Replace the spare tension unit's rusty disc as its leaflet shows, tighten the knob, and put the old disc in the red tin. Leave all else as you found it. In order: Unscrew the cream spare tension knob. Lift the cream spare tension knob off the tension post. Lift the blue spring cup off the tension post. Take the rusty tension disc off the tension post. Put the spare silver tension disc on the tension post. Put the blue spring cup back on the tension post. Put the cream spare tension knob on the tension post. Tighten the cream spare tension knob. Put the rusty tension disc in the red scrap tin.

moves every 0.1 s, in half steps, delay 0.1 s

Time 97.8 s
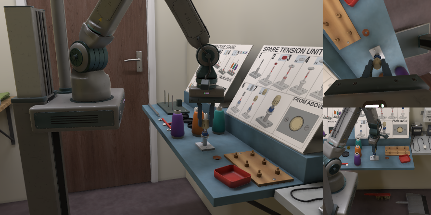C515 R532574467500600500403500522024e482444475

R503500503501612502500
R503500503501612502500
R503500503501612502500
R505500502500612500500
R505500502500612500500
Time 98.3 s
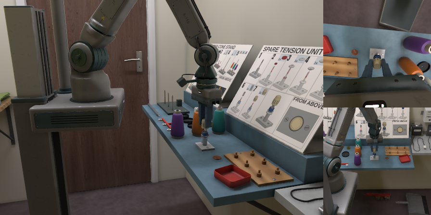C515 R532574467500600500468500595024e486443485

R504500500500612500500
R504500500500612500500
R504500500500612500500
R504500500500614500500e521510546
R504500500500614500500
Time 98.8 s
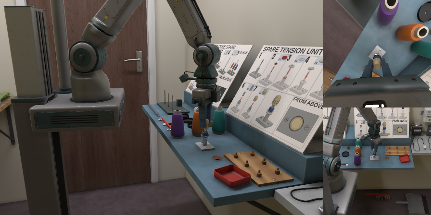C515 R532574467500600500565500576024e489444495

R504500498500612500500
R504500498501612502500
R504500498501612502500
R502500499500612500500
R502500499498612501500
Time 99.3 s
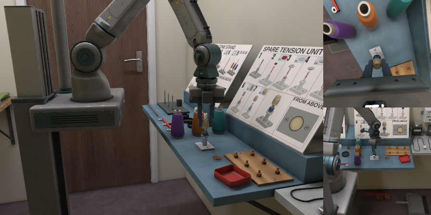C515 R532574467500600500599500484024e493447506

R502500499499612503500
R502500499501612502500
R500500500501612502500
R500500500501612502500
R500500500501612502500
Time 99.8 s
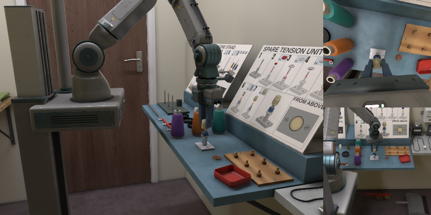C515 R533574467500600500538500407024e497451517

R500500500501612502500
R500500500501604502500
R501500502500568500500
hold
hold
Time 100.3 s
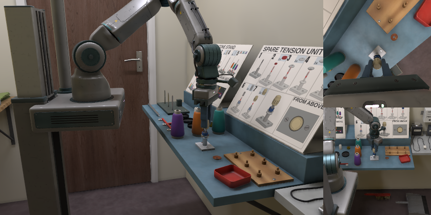C515 R533574467500600500451500413024e501458525

hold
R501500502500498500514
hold
hold
hold
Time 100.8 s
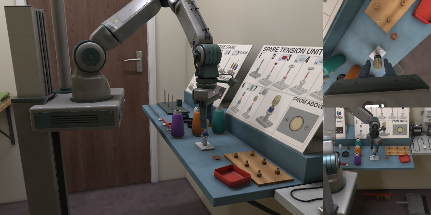C515 R533574467500600500450500414038e501458526

R497500499500476500500
R498500501500432500500e492488481
R500500500500400500500
R500500500500388500500
R499500498500388500500
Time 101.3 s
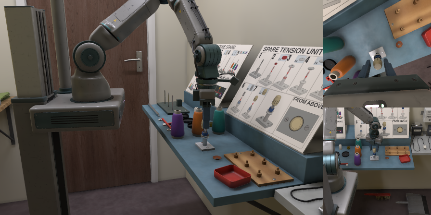C515 R533574467500600500499500400038e500455522

R499500498500388500500
R500500500500388500500
R500500500500388500500
R500498500502388499500
R500498500502388499500
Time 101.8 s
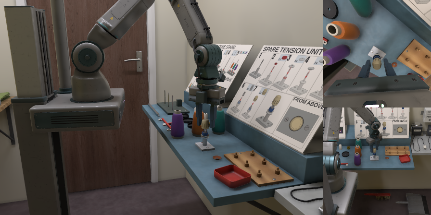C515 R533574467500600500585500447038e496449512

R500500500500388500500
R500500500500388500500
R500500500500388500500
R499500498500388500500
R498500501500388500500
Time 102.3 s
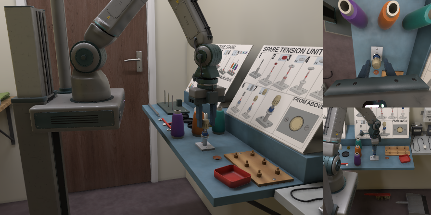C515 R533574467500600500589500546038e492445501

R500500500502388499500
R500500500502388499500
R499500498500388500500
R500498500500388500500
R500498500500388500500
